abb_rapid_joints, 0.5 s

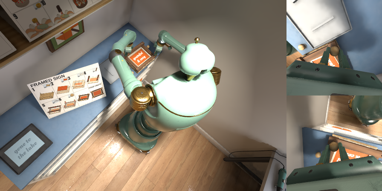R joints 55 28 -54 84 94 -121 -151, 514 -189 859, -1 0 -100, -82 58 0, 27. L joints 84 8 -103 54 113 -84 147, 570 73 854, 0 0 -100, 96 -27 0, 27. Torso joints 348. Base. Camera -138 515 1986, 25 -35 -90, -37 -89 24
T_ROB_R: MoveAbsJ [54.5,27.5,-53.9,84.1,93.6,-120.7,-151.1], vmax, fine, tool0;
T_ROB_R: g_MoveTo 26.8;
T_ROB_L: MoveAbsJ [84.3,7.7,-102.9,53.7,113.2,-84.5,146.6], vmax, fine, tool0;
T_ROB_L: g_MoveTo 26.8;
Set_torso [348.0];
Set_base [0.0,0.0,0.0];

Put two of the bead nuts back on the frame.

T_ROB_R: MoveAbsJ [54.0,27.3,-54.0,83.7,92.7,-119.9,-151.6], vmax, fine, tool0;
T_ROB_R: g_MoveTo 0.0;
T_ROB_L: MoveAbsJ [84.0,7.1,-102.9,53.3,112.9,-84.3,146.7], vmax, fine, tool0;
T_ROB_L: g_MoveTo 0.0;
